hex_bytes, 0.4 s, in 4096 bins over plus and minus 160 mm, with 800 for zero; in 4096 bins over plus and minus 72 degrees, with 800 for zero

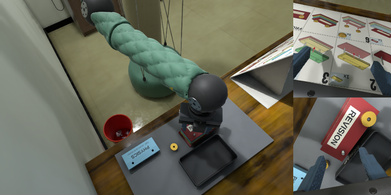R 102 559 229, 1 100 0, 98 -1 -20, 60. L 529 409 555, 0 100 0, 86 0 50, 110. Base. Camera 654, -9 84 54, 99 10 0

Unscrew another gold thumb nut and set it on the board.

A02A3F7F88007FFC507368068097FD800800800000800800800
